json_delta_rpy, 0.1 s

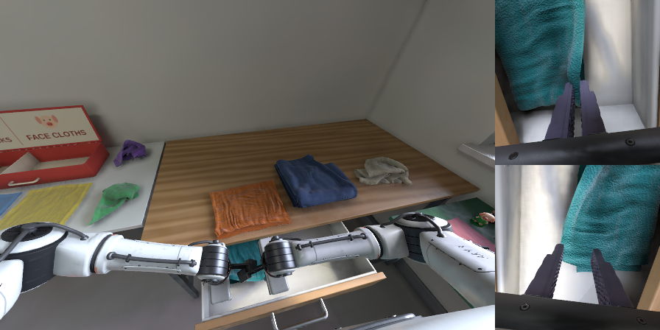R 319 -117 719, 19 0 -98, 98 1 19, 42. L 320 28 724, 13 0 -99, -99 0 -13, 9. Base. Head -12 42. Camera 152 -17 1369, 73 -15 -67, -21 -98 0

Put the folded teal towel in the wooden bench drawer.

{"right": {"position": {"x": -2.4, "y": -0.8, "z": -1.0}, "rotation": {"roll": 0.2, "pitch": 0.0, "yaw": 0.0}}, "left": {"grip": 0.03}}
